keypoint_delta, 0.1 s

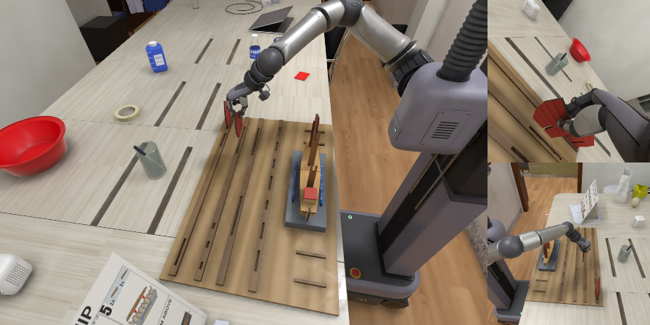R -44 503 688, -1 100 0, -98 -1 19, 0, tips 13 32 104, 20 44 105, 5 44 105, -8 35 47. Base. Camera 711, -4 73 69, 100 5 0

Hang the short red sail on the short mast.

R552479439497499503505500501t502514495i498494498m500493497r500501499 B500500500
